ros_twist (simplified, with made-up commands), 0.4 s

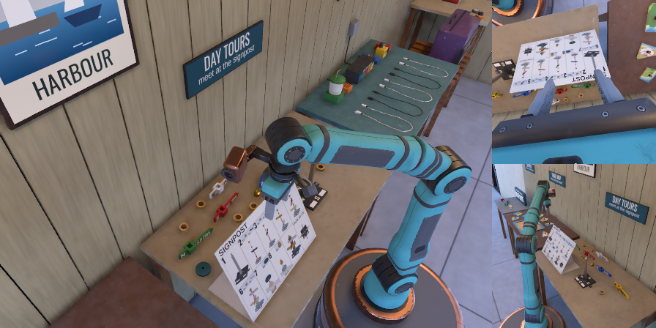R 391 442 454, 3 0 -100, -6 100 0, 66. Base. Camera 93 990 1203, 42 -58 -70, -79 -61 2

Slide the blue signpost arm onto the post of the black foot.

twist: {linear: {x: 0.139, y: -0.180, z: -0.118}, angular: {x: 0.06, y: -0.31, z: 0.63}}
gripper: {position: 0.060}
cmd_vel: {linear: {x: 0.000, y: 0.000}, angular: {z: 0.000}}
